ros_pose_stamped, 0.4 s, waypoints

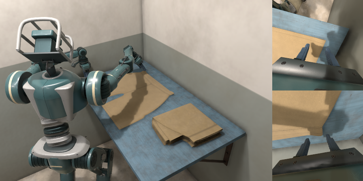R 697 -385 51, 25 -46 -86, 81 58 -7, 55. L 545 29 51, -5 -3 -100, 81 58 -6, 55. Base. Camera -909 -541 917, 82 11 -56, 10 -99 -5
right_pose: {position: {x: 0.6968, y: -0.3848, z: 0.0511}, orientation: {x: 0.433, y: 0.860, z: -0.153, w: 0.221}}
right_gripper: {position: 0.0551}
left_pose: {position: {x: 0.5447, y: 0.0291, z: 0.0513}, orientation: {x: -0.456, y: -0.890, z: 0.025, w: 0.013}}
left_gripper: {position: 0.0548}
base: {forward: 0.0000, left: 0.0000, turn_left: 0.000}

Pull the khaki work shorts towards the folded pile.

right_pose: {position: {x: 0.6977, y: -0.3860, z: 0.0160}, orientation: {x: 0.433, y: 0.860, z: -0.153, w: 0.222}}
left_pose: {position: {x: 0.5472, y: 0.0303, z: 0.0118}, orientation: {x: -0.460, y: -0.887, z: 0.025, w: 0.013}}
base: {forward: -0.0001, left: -0.0001, turn_left: 0.000}
